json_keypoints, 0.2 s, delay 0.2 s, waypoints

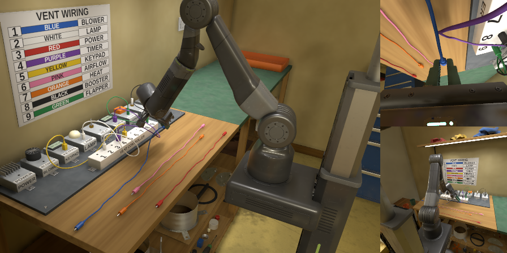R 524 -106 98, 1 -62 -79, 98 -16 13, 12. Base. Camera -54 988 695, 35 -83 -43, -90 -42 7
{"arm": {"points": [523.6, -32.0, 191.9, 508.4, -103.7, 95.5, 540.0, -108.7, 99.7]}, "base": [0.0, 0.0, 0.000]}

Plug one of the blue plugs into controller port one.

{"arm": {"points": [538.6, -4.8, 217.3, 534.3, -49.9, 105.8, 552.9, -56.3, 109.4]}, "base": [0.4, -0.4, 0.001]}
